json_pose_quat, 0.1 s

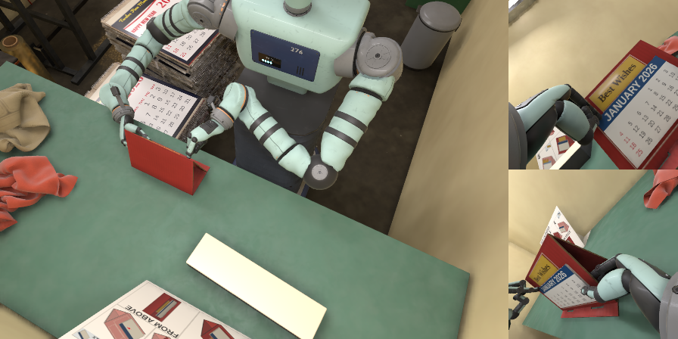R 409 -292 47, 1 100 2, 96 -1 -29, 1, tips 15 32 104, 21 45 105, 4 46 105. L 420 -134 107, 61 -18 -77, -74 21 -64, 0, tips 18 -37 67, 14 -40 105, 5 -37 62. Base. Camera 749 175 904, -41 -15 -90, -40 92 2
{"right": {"position": [0.409, -0.292, 0.047], "rotation": [0.571, -0.565, -0.414, -0.430], "gripper": 0.001, "thumb": [0.015, 0.032, 0.104], "index": [0.021, 0.045, 0.105], "middle": [0.004, 0.046, 0.105]}, "left": {"position": [0.420, -0.134, 0.107], "rotation": [0.203, -0.564, 0.752, -0.274], "gripper": 0.000, "thumb": [0.018, -0.037, 0.067], "index": [0.014, -0.040, 0.105], "middle": [0.005, -0.037, 0.062]}, "base": [0.000, 0.000, 0.000]}

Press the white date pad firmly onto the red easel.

{"right": {"position": [0.410, -0.292, 0.046], "rotation": [0.571, -0.564, -0.414, -0.430], "gripper": 0.002, "thumb": [0.015, 0.031, 0.105], "index": [0.022, 0.046, 0.105], "middle": [0.004, 0.047, 0.105]}, "left": {"position": [0.422, -0.134, 0.099], "rotation": [0.201, -0.564, 0.755, -0.268], "thumb": [0.018, -0.037, 0.068], "index": [0.015, -0.037, 0.103]}}
